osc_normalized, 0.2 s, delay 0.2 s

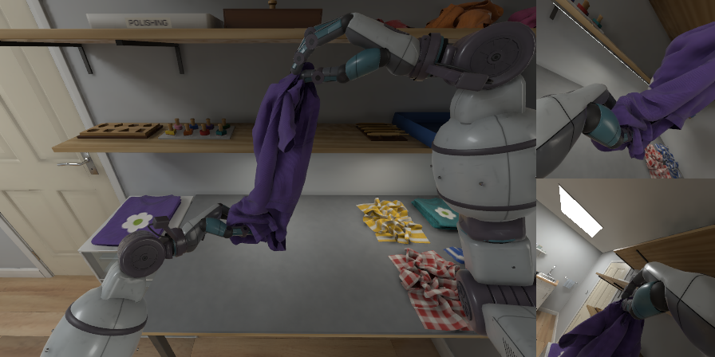R 606 -77 1471, 32 74 -59, 24 54 81, 0, tips 23 68 148, 31 87 154, 5 87 153. L 584 46 1115, -2 -96 -27, -100 1 1, 0, tips 24 -46 154, 30 -65 156, 11 -61 155. Base. Head 0 32. Camera 172 0 1521, 85 0 -52, 0 -100 0

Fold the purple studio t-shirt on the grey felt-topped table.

[-0.004, -0.138, -0.107, -0.057, 0.020, -0.039, 1.00, 0.000, 0.000, 0.000, 0.000, 0.000, 0.000, 0.000, 0.000, 0.000, 0.012, 0.147, 0.196, -0.026, 0.001, 0.010, 1.00, 0.000, 0.000, 0.000, 0.000, 0.000, 0.000, 0.000, 0.000, 0.000, 0.000, 0.000, 0.000, 0.000, 0.000]
